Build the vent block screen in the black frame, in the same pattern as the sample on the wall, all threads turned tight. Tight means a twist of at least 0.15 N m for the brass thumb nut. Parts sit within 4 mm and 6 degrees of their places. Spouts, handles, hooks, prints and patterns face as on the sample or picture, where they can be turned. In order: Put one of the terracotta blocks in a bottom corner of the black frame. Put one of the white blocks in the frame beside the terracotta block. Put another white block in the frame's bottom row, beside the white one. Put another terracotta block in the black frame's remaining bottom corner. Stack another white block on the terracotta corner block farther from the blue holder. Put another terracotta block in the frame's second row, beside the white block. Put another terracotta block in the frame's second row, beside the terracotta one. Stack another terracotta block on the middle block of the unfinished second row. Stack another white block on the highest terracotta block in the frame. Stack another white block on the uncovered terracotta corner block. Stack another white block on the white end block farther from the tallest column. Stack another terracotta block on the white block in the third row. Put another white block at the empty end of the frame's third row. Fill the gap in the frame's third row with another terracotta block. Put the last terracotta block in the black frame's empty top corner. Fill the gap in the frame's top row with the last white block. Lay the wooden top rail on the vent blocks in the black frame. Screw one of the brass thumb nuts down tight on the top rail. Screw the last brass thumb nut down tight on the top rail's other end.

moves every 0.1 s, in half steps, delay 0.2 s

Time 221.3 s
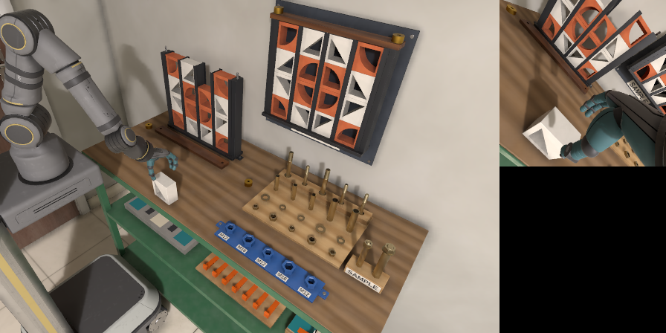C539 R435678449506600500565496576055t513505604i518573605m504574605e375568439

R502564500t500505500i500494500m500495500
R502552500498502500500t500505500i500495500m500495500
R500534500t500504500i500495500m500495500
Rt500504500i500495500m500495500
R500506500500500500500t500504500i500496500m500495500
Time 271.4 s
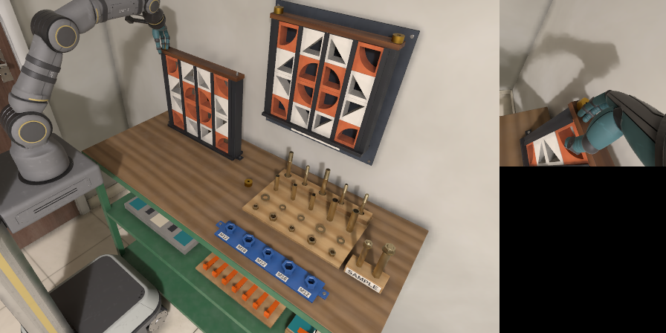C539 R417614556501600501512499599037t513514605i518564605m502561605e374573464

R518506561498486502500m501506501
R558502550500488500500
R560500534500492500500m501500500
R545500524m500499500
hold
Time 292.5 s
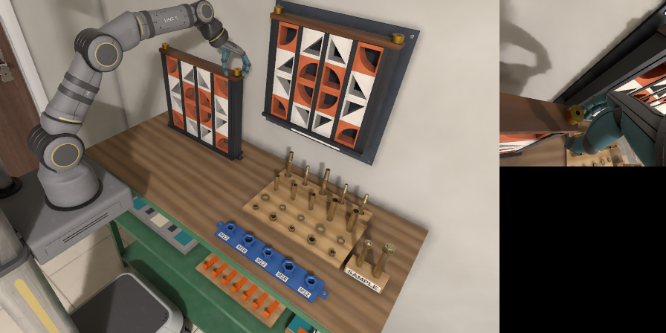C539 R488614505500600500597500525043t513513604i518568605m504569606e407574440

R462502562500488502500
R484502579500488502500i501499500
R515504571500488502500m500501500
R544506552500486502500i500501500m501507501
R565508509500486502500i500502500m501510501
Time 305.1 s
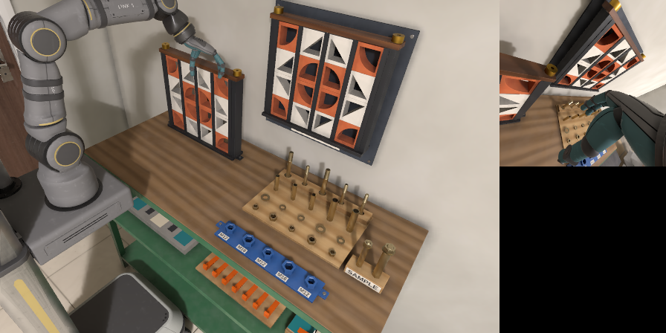C539 R469605482500600500600500501070t512498604i518580606m504581605e389563422

hold
hold
hold
hold
hold
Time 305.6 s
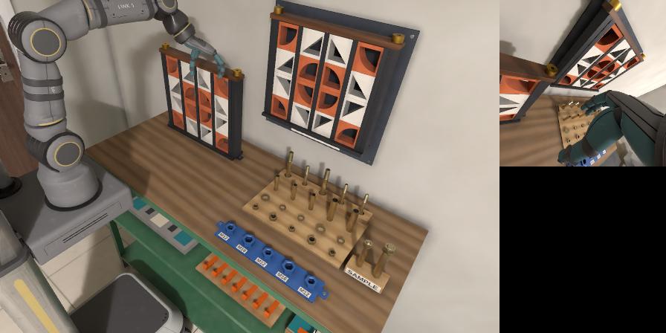C539 R469605482500600500600500501070t512498604i518580606m504581605e389564422

done
